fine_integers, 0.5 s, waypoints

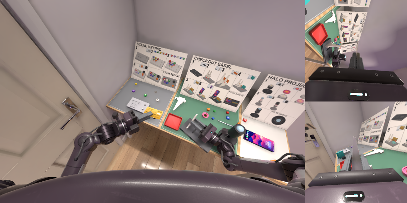R 451 -256 87, 73 68 4, 67 -72 -19, 27. L 406 13 254, 50 -86 -9, 17 0 98, 0. Base. Head 0 54. Camera 127 -2 753, 58 0 -81, 0 -100 0
45095,-25589,8710,-17481,-4978,-16854,2676,40640,1295,25409,15717,5551,2866,0,0,0,0,16,9479

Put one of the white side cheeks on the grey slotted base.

45058,-25580,8624,-17473,-4954,-16871,4693,40641,1297,25380,15710,5556,2857,42,-15,-10,2,22,9477
